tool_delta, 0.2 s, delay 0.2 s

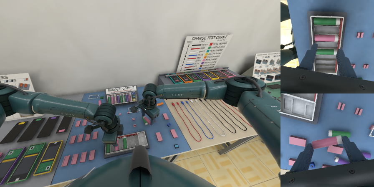R 44 477 318, 0 100 1, -63 -1 77, 65. L -120 477 201, 0 100 1, 0 -1 100, 43. Base. Head 0 41. Camera 565, 0 66 75, 100 0 0

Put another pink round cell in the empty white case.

R500500500500500500498 L500500500500500500500 B511508368 E500500
